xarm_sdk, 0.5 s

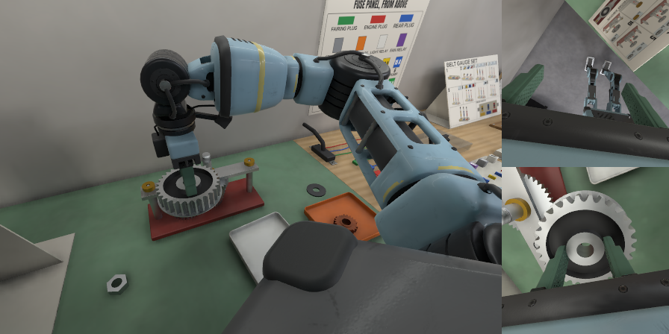R 483 -297 187, 1 -1 -100, -86 50 -1, 50. L 426 260 398, 0 0 -100, 0 -100 0, 110. Base. Head -54 36. Camera 155 -71 493, 48 -65 -58, -81 -59 0
right.set_servo_cartesian([482.9, -297.2, 186.5, -179.4, -0.1, -120.2])
right.set_gripper_position(384)
left.set_servo_cartesian([425.8, 260.4, 398.1, -180.0, 0.0, 0.0])
left.set_gripper_position(850)
base.move(0.0, 0.0, 0.0)
head.move(-53.7, 35.7)

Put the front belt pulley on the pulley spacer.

right.set_servo_cartesian([525.7, -381.0, 227.1, -179.2, -0.1, -120.3])
right.set_gripper_position(307)
left.set_servo_cartesian([425.3, 260.7, 398.4, -180.0, 0.0, 0.0])
base.move(-0.1, -0.1, 0.0)
head.move(-53.6, 35.7)
